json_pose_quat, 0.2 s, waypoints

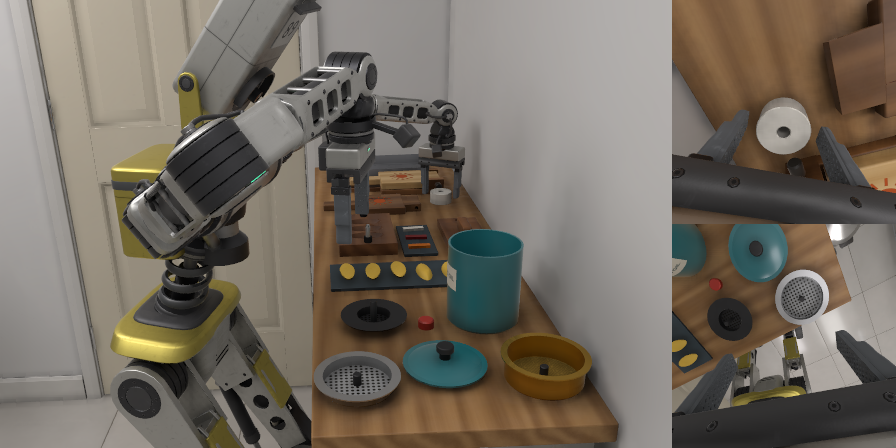R 310 -142 253, 0 0 -100, 0 -100 0, 110. L 362 671 30, 0 0 -100, -96 28 0, 76. Base. Camera 517 -1041 603, -23 90 -36, 97 24 -3
{"right": {"position": [0.310, -0.142, 0.253], "rotation": [0.000, 1.000, 0.000, 0.001], "gripper": 0.110}, "left": {"position": [0.362, 0.671, 0.030], "rotation": [0.001, -0.600, 0.800, 0.002], "gripper": 0.076}, "base": [0.000, 0.000, 0.000]}

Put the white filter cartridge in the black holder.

{"left": {"position": [0.362, 0.671, 0.031], "gripper": 0.045}}
